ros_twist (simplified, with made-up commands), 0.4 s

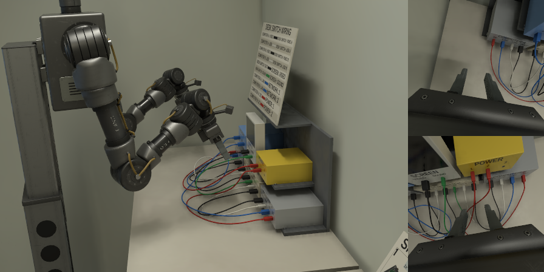R 480 -177 988, 42 -5 -90, -13 -99 0, 40. L 533 321 985, 41 -8 -91, -21 -98 0, 40. Base. Camera -5 -1502 1486, 29 91 -29, 95 -31 -5

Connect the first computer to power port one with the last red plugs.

right_twist: {linear: {x: -0.211, y: 0.044, z: 0.011}, angular: {x: -0.01, y: 0.01, z: 0.33}}
right_gripper: {position: 0.040}
left_twist: {linear: {x: -0.001, y: 0.000, z: -0.001}, angular: {x: 0.00, y: 0.00, z: 0.00}}
left_gripper: {position: 0.040}
cmd_vel: {linear: {x: 0.000, y: 0.000}, angular: {z: 0.000}}
